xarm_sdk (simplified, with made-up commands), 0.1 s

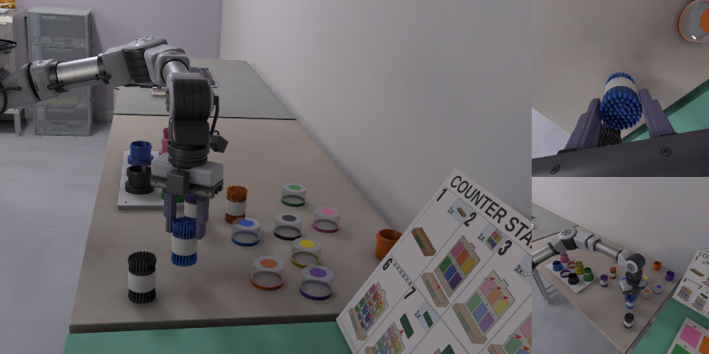R 558 -489 105, 0 -1 -100, 77 -64 1, 45. Base. Camera 327 -1337 544, 37 86 -36, 93 -37 8
arm.set_servo_cartesian([557.9, -488.5, 104.8, 179.7, 0.2, 50.0])
arm.set_gripper_position(345)
base.move(0.0, 0.0, 0.0)

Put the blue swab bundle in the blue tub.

arm.set_servo_cartesian([561.1, -439.6, 131.7, 179.8, 0.2, 50.0])
arm.set_gripper_position(336)
base.move(-0.1, 0.0, 0.0)
